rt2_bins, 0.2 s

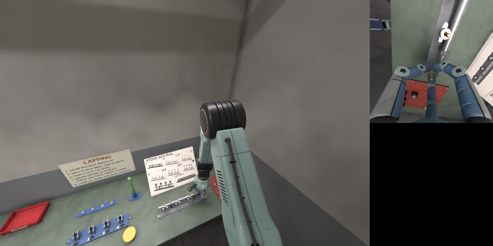R 315 -207 71, 0 0 -100, 84 -55 0, 8, tips 0 -12 145, 11 5 144, -10 7 144. Base. Camera 39 153 800, 67 -56 -49, -64 -77 0

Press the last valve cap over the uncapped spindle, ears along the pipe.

0 128 128 136 128 128 128 229 128 128 128 128 128 128 128 128 128 128 128 128
